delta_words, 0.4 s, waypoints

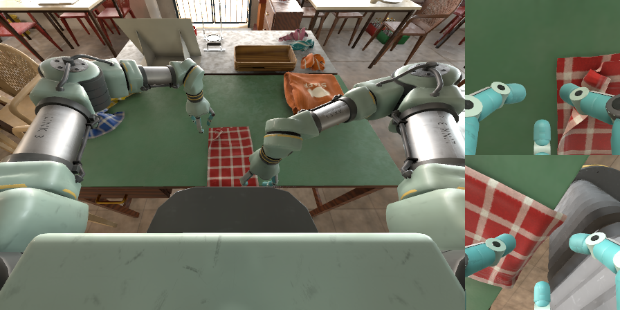R 79 503 217, -14 99 0, 0 0 -100, 60, tips 0 -38 147, 33 19 147, -33 19 147. L -136 529 486, 1 100 0, 86 -1 50, 40, tips 0 28 147, 24 -14 147, -24 -14 147. Base. Head 0 58. Camera 1388, 0 85 53, 100 0 0

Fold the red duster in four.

R left 1 open 1t500500500i500500500m500500500 L right 11 up 3 near 13 tipnear 2 ccw 1 tipleft 3 open 4t500502500i503499500m498499500 B500500500 E499499
